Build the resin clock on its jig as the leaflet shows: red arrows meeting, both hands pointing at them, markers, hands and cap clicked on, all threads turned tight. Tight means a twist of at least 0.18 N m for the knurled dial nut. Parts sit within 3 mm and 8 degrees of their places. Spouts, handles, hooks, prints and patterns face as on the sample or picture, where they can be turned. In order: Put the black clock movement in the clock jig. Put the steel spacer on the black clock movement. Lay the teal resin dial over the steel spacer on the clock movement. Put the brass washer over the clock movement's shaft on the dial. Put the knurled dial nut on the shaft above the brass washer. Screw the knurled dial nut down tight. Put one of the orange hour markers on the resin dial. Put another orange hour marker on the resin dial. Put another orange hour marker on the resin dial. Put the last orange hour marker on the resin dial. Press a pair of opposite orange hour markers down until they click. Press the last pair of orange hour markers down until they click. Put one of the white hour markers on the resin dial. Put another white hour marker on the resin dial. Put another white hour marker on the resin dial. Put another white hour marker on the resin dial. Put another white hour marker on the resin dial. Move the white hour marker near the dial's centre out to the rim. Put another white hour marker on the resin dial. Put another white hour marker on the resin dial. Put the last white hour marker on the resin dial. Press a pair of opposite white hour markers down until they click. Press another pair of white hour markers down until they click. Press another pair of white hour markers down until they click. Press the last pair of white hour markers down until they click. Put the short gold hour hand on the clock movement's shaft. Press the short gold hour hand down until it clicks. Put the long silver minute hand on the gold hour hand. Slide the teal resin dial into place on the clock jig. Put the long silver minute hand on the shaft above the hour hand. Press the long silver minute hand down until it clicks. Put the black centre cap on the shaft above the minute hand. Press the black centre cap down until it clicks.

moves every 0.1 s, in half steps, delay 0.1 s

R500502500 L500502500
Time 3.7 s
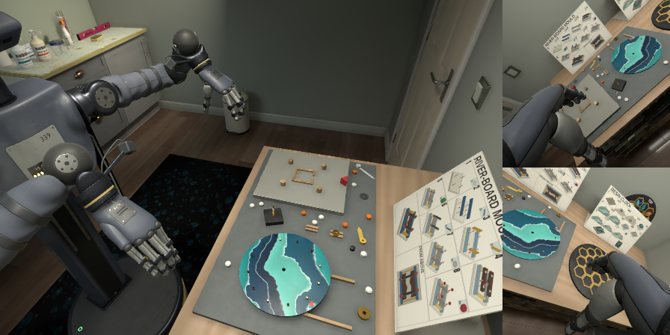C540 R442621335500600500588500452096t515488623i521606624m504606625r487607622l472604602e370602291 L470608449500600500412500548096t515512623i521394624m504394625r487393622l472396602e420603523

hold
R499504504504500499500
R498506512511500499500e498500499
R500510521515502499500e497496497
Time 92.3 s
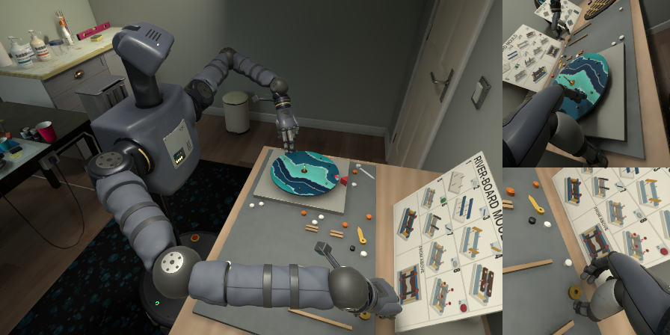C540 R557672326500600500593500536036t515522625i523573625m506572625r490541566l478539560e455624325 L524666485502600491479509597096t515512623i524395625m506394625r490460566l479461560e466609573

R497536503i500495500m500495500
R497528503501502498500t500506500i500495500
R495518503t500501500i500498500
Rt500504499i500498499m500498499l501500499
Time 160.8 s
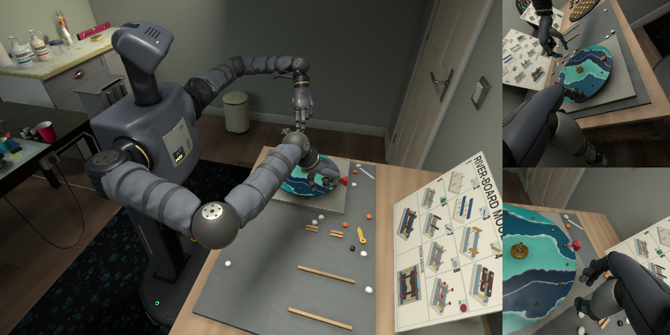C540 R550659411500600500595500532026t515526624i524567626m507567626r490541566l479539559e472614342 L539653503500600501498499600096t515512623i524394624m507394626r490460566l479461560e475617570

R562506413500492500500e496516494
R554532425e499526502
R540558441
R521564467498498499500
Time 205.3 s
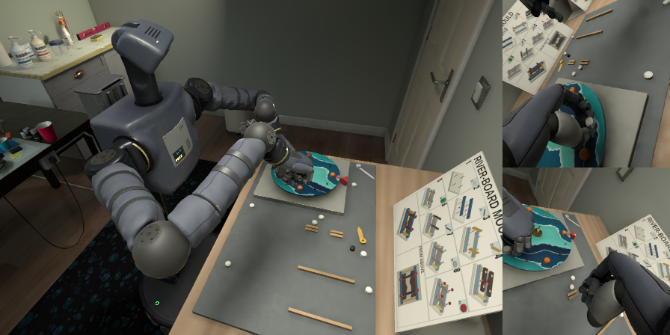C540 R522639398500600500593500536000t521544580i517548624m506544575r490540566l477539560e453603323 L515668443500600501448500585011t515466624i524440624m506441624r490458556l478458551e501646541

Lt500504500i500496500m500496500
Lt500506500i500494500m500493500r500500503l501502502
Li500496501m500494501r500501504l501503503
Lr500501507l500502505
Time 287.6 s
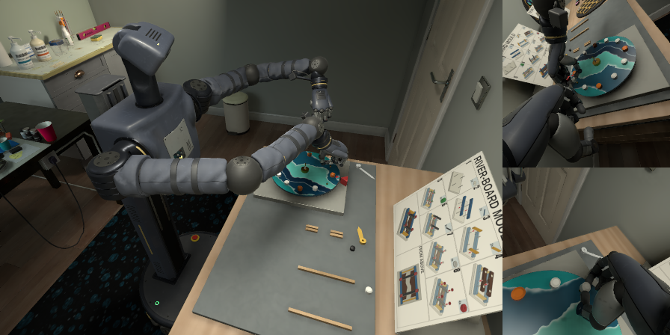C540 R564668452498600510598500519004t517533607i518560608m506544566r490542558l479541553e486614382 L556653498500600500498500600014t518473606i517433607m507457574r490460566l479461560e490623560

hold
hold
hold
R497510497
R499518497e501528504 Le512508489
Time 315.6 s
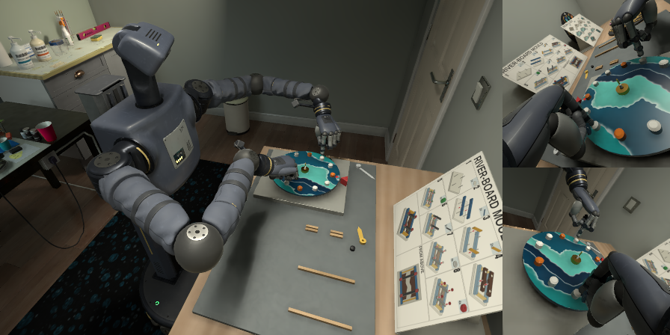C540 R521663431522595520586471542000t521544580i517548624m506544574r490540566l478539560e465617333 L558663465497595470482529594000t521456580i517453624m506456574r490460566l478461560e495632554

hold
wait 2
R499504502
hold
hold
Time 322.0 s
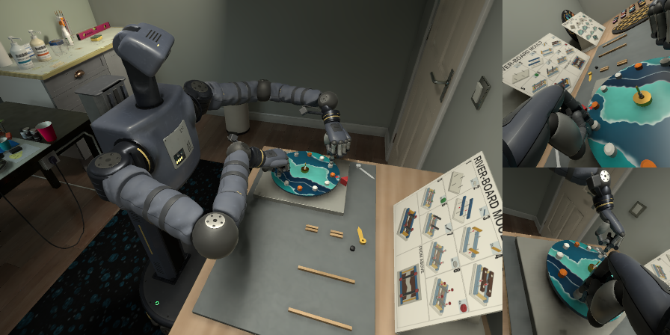C540 R515665443523595520586470542000t521544580i517548624m506544574r490540566l478539560e472620342 L564665453498595470482530594000t521456580i517452625m506456574r490460566l478461560e503635544

R496534499 L497530501
R498546499 L497544501
R500556500 L499554502i500501500
R502558501 L499556502
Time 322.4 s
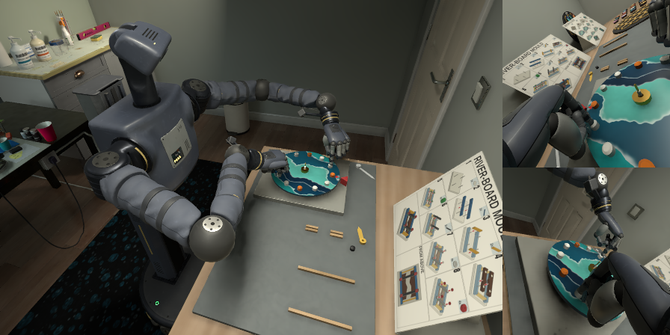C540 R515666443527594521584466542000t521544580i517550625m506544574r490540566l478539560e471623342 L564665453501595468482532593000t521456580i517452625m506456574r490460566l478461560e503635545

Ri501497499
hold
Ri501495499 L500554500i500499500
hold
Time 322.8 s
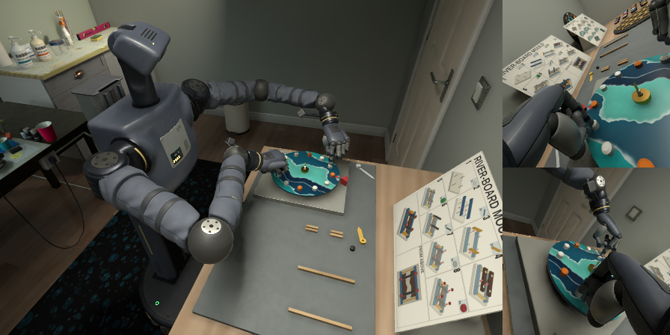C540 R514666442528594522584466542000t521544580i517551626m506544574r490540566l478539560e471624342 L564666453501595468482532593000t521456580i517452624m506456574r490460566l478461560e503636545

R506556500i501494498 L502556501
R505552497i501496499 L501560503
Ri501496499 L503564503
R504550495i501495498 L503566505
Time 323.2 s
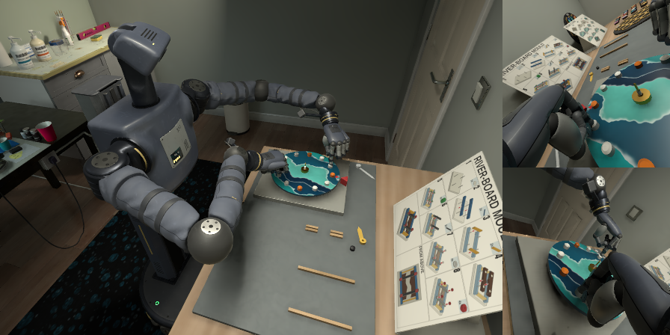C540 R514666442527594522584466542000t521544580i517551626m506544574r490540566l478539560e471624341 L564666453501594467482533593000t521456580i517452624m506456574r490460566l478461560e503636544

R502550494i501493498 L502566507i500498501
R502550494i501491497 L503566511
R507550492i501491497 L506566506
R513550492i502489497 L511566499
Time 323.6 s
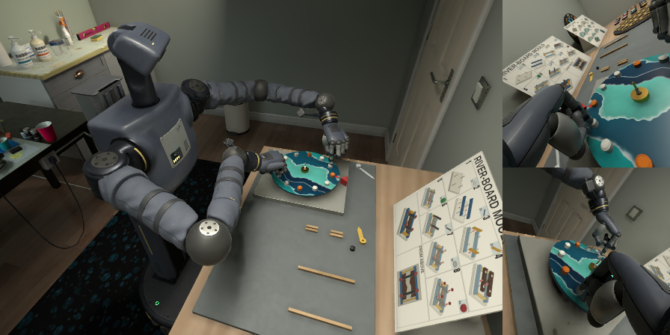C540 R513666442527594522584466542000t521544580i516555627m506544574r490540566l478539560e470624341 L564666454501594466482533593000t521456580i517448626m506456574r490460566l478461560e502636545

R518550495i502488496 L513566494i500504499
R521550499i502487496 L509566490i500504499
R516550503i502486495 L504566493i500503499
R509550505i502486495 L499568497
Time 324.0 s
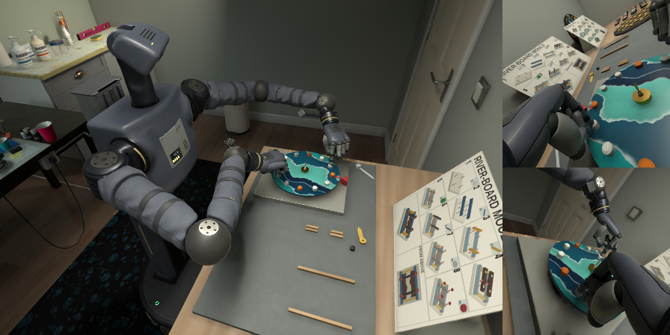C540 R514666442527594522584466542000t521544580i517550625m506544574r490540566l478539560e471624341 L564666453501594467482533593000t521456580i517454624m506456574r490460566l478461560e503637544

R501550503i502487495 L494568504
R496550501 L493568508
R495550496i502489496 L497568510
R496550492 L501568509i500501499
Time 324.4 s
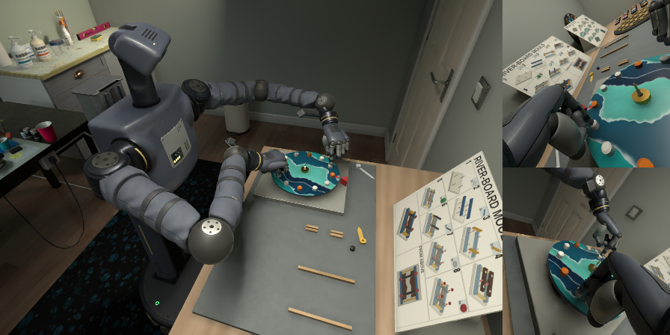C540 R514666442527594522584466541000t521544580i517551625m506544574r490540566l478539560e471624341 L564666454501594466482533593000t521456580i517450625m506456574r490460566l478461560e502636545

R502550494i502487495 L505568504i500503499
R508548496i503485494 L505566497i500504499
R509548497i503483494 L506568496i501506498
R509550499i503482493
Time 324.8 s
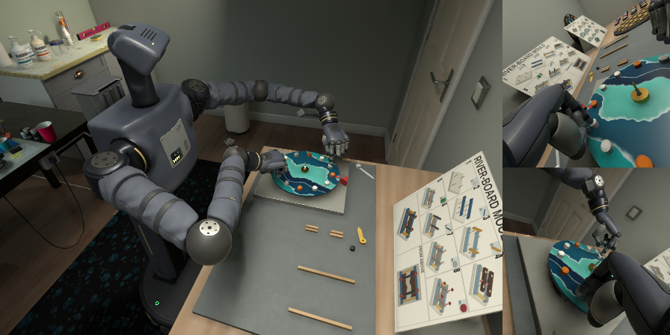C540 R514666442527594522584466541000t521544580i518551626m506544574r490540566l478539560e470624341 L564666453501594466482533593000t521456580i517451625m506456574r490460566l478461560e502637545

Ri502482493 L504566501i500502499
Li500501500
hold
Ri503485494 Li500501500
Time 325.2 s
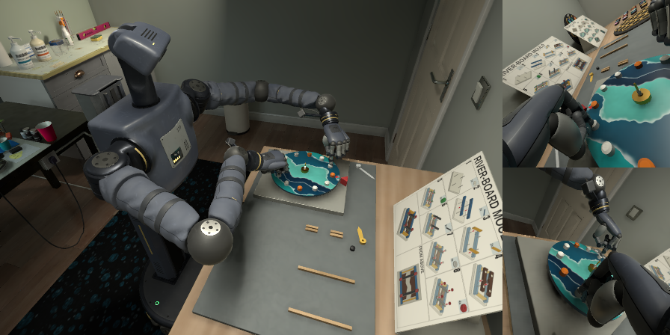C540 R515666442527594522584466542000t521544580i517549625m506544574r490540566l478539560e471624341 L564666453501594466482533593000t521456580i517452625m506456574r490460566l478461560e503637544

R502546494e499508502 L504562501
R503530497e503496505 L502538501
R503512499e503486503 L502512501
R502500501e503484503 L501498498i500503498
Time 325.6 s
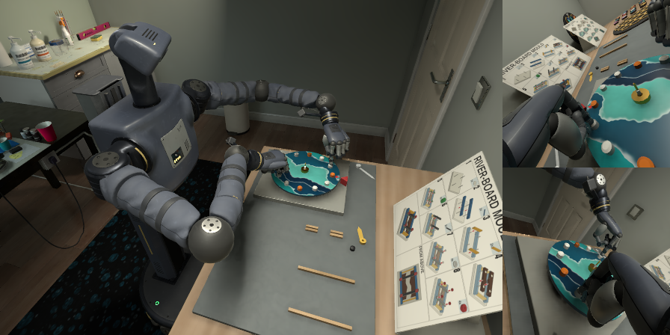C540 R515665442525595521585468542000t521544580i517547624m506544574r490540566l478539560e471622342 L564666453499595468482531593000t521456580i517451625m506456574r490460566l478461560e503636545

R498492499i503486494e501482498 L499488497i500504498
R496490492i503487493 L496488492i500503498
R497494484i500497499 L497494484i500501500
R499508479i499504502 L500510481
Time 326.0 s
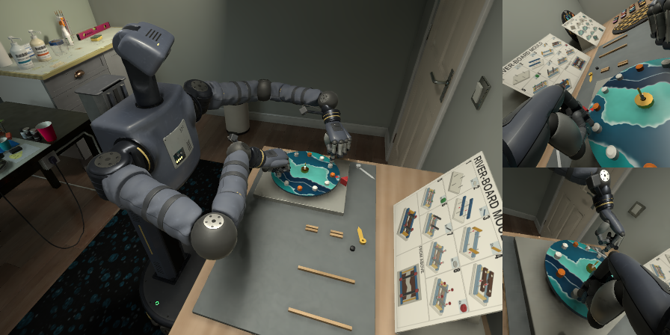C540 R515663441523595520586470542000t521543580i519538620m506544574r490540566l478539560e471619341 L564663452498595470482529594000t521456580i518455623m506456574r490460566l478461560e504635543

R501518477i499505502 L502518482i500500501
R499522485i500502501 L499524489i500499501
R497522495i500502501 L497522495i500497501
R496516501 L497514501
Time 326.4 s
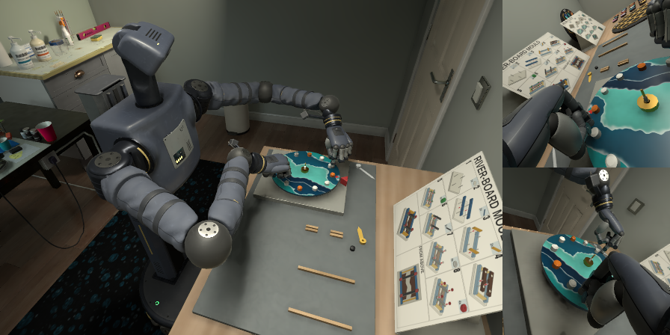C540 R516666437523595520586470542000t521544580i518544623m506544574r490540566l478539560e468620338 L565667449498595470482529594000t521456580i518454624m506456574r490460566l478461560e505636542

Ri499502501
R497504501i499502501 L497504501
hold
hold
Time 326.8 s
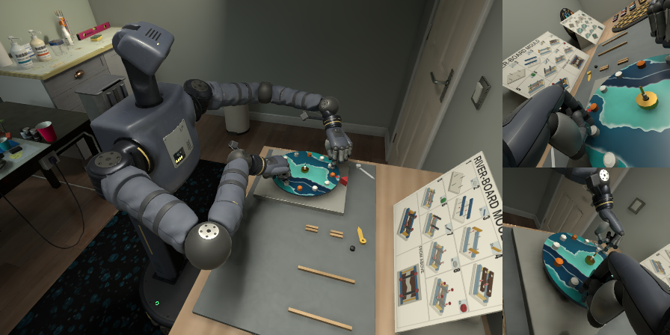C540 R515668437523595520586470542000t521544580i517547624m506544574r490540566l478539560e468622338 L565668449498595470482529594000t521456580i518452625m506456574r490460566l478461560e505636541

hold
R498502506 L497502503
R499502508 L496504505
R501502511 L496504507499500502500
R501502511 L498502506
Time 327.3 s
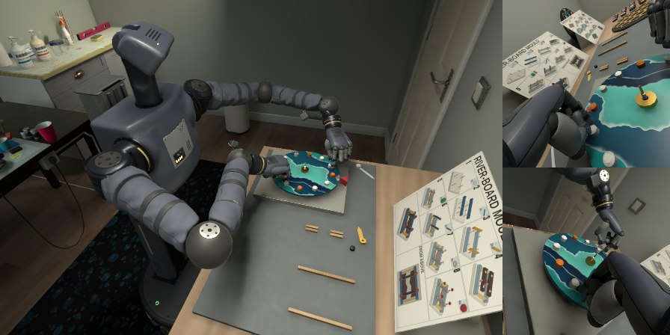C540 R516668438523595520586470542000t521544580i517547624m506544574r490540566l478539560e469622339 L564668450498595470482529594000t521456580i518452625m506456574r490460566l478461560e505636542

Li499499500
hold
Li499499500
Li500501500
hold
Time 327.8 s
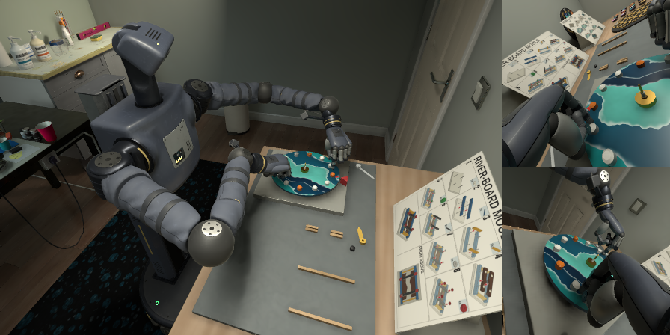C540 R516668439523595520586470542000t521544580i517547624m506544574r490540566l478539560e470622340 L565668450497595470482529594000t521456580i517450625m506456574r490460566l478461560e505636542

R498500499 L496498499
R497494497 L495494496
R497484495 L495484496
R497478497 L496476499
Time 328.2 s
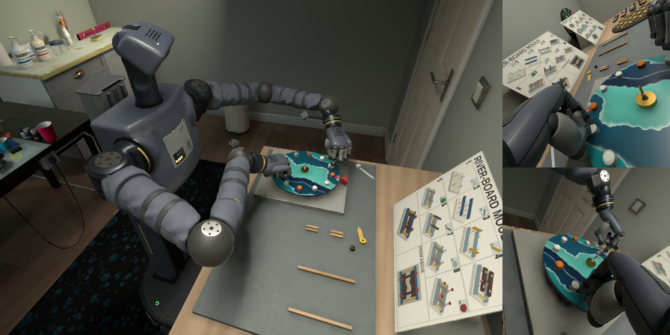C540 R516667439523595520586470542000t521544580i517547624m506544574r490540566l478539560e469622339 L564667450497595470482529594000t521456580i517451625m506456574r490460566l478461560e505636542

R498476499 L498466499e512484489
R497474501 L497458501
R497462501e500466500 L497454501e510490489
R496454501 L496458501e513488487
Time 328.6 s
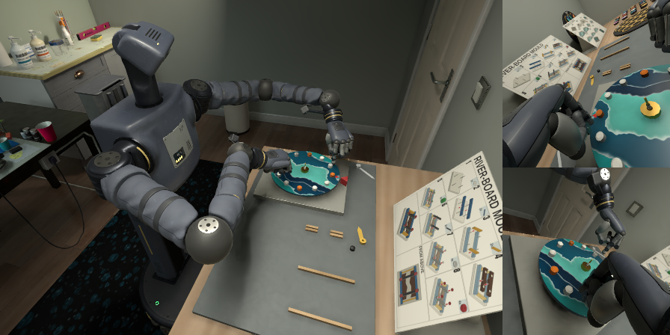C540 R516660438523595520586470542000t521544580i517547624m506544574r490540566l478539560e469616339 L564659449497595470482529594000t521456580i517452625m506456574r490460566l478461560e506632542

R497458501 L496474499
R497472501 L497490501
R497486501
R497498501
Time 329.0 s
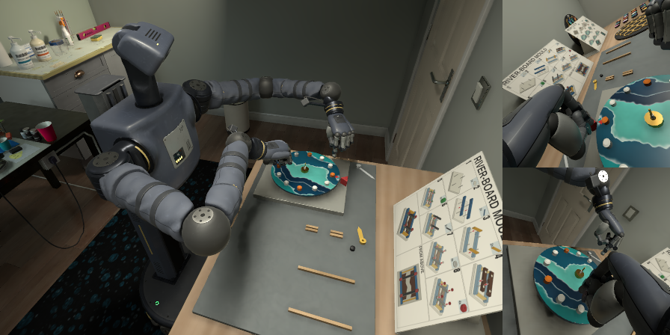C540 R516652438523595520586470542000t521544580i517547624m506544574r490540566l478539560e469610339 L564654449497595470482529594000t521456580i517452625m506456574r490460566l478461560e506631542

hold
hold
B500500496
B500500485
B500500469
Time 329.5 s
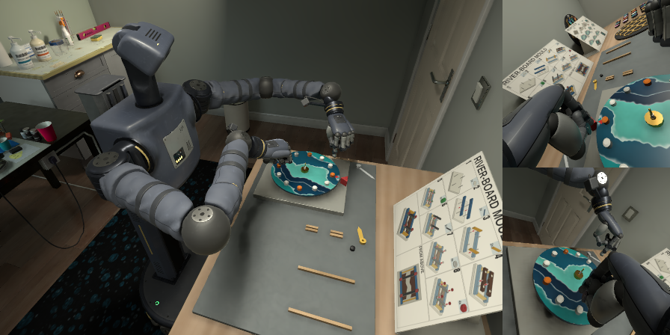C540 R516652438523595520586470541000t521544580i517547624m506544574r490540566l478539560e467610338 L564654449497595470482529594000t521456580i517452625m506456574r490460566l478461560e508631540

R497502497500502500500 L497500495 B500500454
L496500492 B500500442
B500500433
R496500499 B500500429
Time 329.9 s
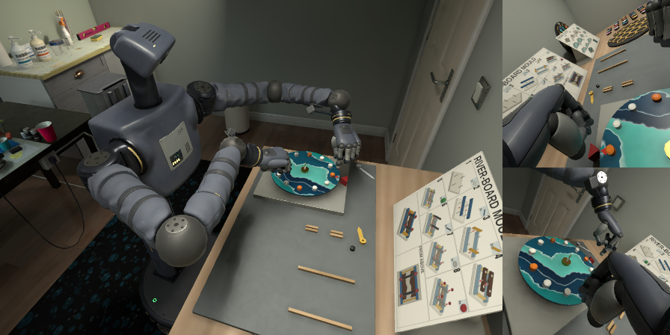C540 R514652425525595517591471530000t521544580i517547624m506544574r490540566l478539560e455610332 L563654429494595470493529595000t521456580i517452625m506456574r490460566l478461560e517631528

L496500499 B500500429
B499500435
R497502503 L497500503 B499500442
B500500452
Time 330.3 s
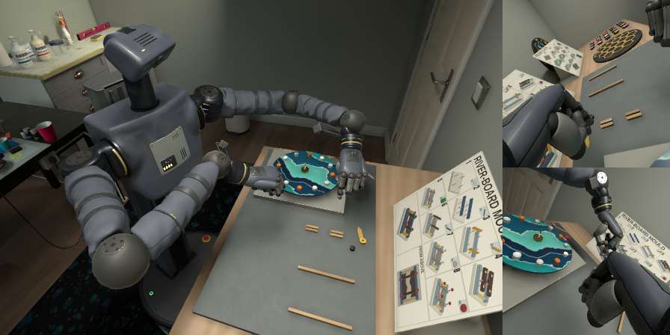C540 R507652402528595511595471511000t521544580i517547624m506544574r490540566l478539560e430610324 L556654396488595473513529595000t521456580i517452625m506456574r490460566l478461560e532631503

R499502504 B501500466
L501502504 B501500482
R501502504
L499500508
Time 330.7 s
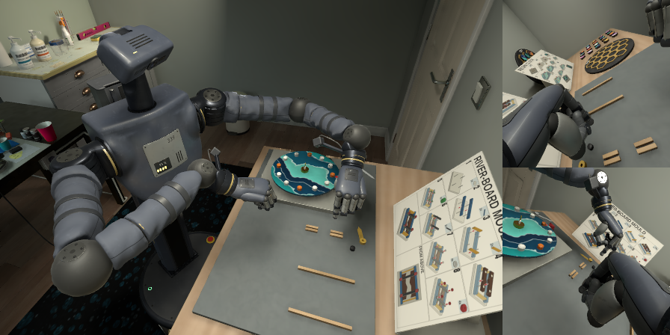C540 R502652391529595508596470500000t521544580i517547624m506544574r490540566l478539560e416610322 L550654380485595474524529593000t521456580i517452625m506456574r490460566l478461560e537631489

L498500506
hold
hold
hold
